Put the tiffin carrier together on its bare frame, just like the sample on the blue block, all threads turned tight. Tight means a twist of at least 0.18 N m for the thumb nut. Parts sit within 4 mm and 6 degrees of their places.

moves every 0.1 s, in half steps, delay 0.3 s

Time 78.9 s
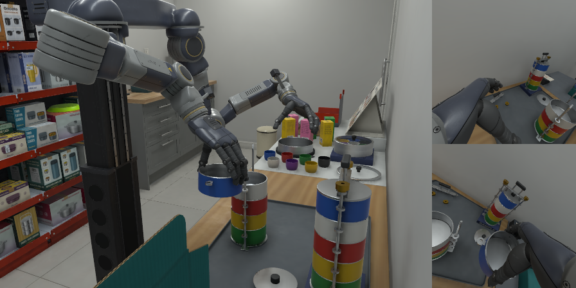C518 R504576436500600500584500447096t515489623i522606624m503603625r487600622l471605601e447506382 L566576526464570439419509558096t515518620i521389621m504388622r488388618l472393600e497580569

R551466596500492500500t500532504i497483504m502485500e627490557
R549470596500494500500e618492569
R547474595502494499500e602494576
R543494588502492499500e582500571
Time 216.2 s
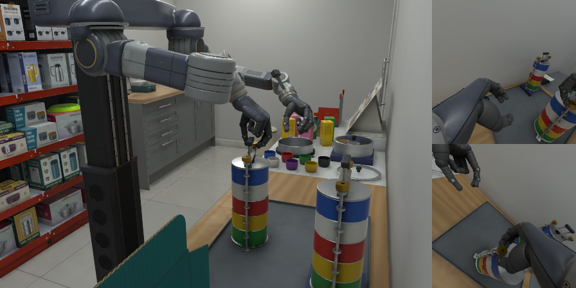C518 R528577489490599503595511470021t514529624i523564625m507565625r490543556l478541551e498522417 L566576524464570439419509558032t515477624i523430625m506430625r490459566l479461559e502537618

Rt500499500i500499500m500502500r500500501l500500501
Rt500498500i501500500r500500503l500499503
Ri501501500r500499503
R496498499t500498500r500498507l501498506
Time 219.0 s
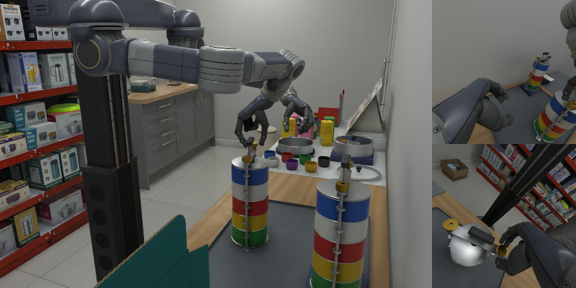C518 R529576489511599497404511527030t515525624i524569625m507569625r490540566l479539560e503519426 L566576524464570439419509558032t515477624i523430625m506430625r490459566l479461559e502537618

R498500499i499499500
Rt501512497i499495499m499494498r500500498l500500498
Rt502516495i499494498m499492497r500500497
Rt501514495l500500497
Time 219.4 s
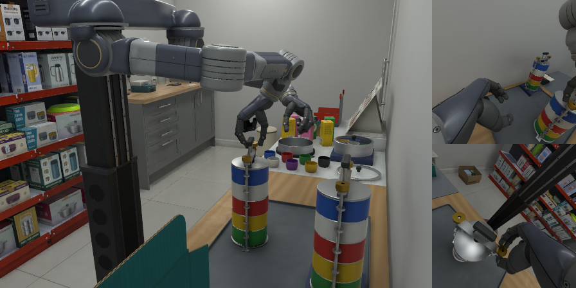C518 R529577489511599498402511518021t515528624i524564625m507565625r490540566l479539560e505518429 L566576524464570439419509558032t515477624i523430625m506430625r490459566l479461559e502537618

Rt501513496m500492497r500500497
Rt500511497r500500497l501501498
R496498499499524498500i499495499l501501498
R498500499499568498500r500500497l501501498e480508458
R498500501500596500500t500511497i499496499l500500498
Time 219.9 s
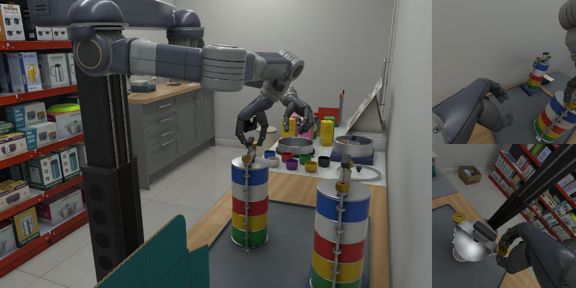C518 R529577489511599498402511518018t516531623i524563625m506564625r490540562l479540556e505518429 L566576524464570439419509558032t515477624i523430625m506430625r490459566l479461559e502537618

R498500499500606500500m499493498r500501497l500500498e459514432
R498500499500606500500t501512497l500500498
R500500500499606498500t501510498i500497499r500501498l500500498e452502436
R500500500499604498500t502511497l500501498
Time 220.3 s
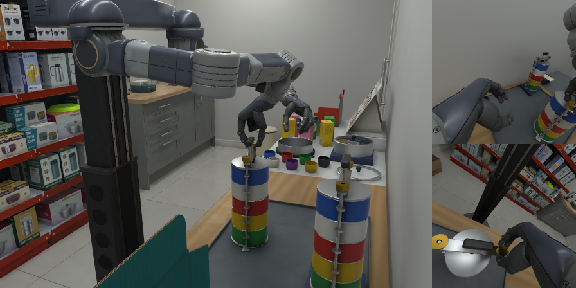C518 R529577489508599492426512566018t515530624i524563625m507564625r490540559l479540554e501520421 L566576524464570439419509558032t515477624i523430625m506430625r490459566l479461559e502537618

R499500498502600499500t501509498m500494498r499501498e457480449
R499500498502596499500t501510497m500493497
R498500499500588500500t501511497i499496499r499501499
R497500497500582500500t501510497i499497499r500502499
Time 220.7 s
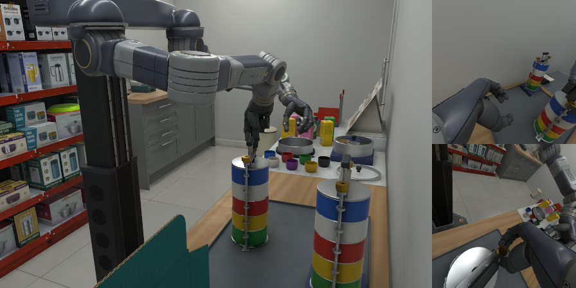C518 R529577489500599488496512599018t515530624i524563625m506564625r490541557l478541552e491521407 L566576524464570439419509558032t515477624i523430625m506430625r490459566l479461559e502537618

R497500497500580500500e495506495
R497500497500582500500t501511497i499496499e504530507
R497500497500588500500m500492497
R497500497500592500500t501512497i499495499
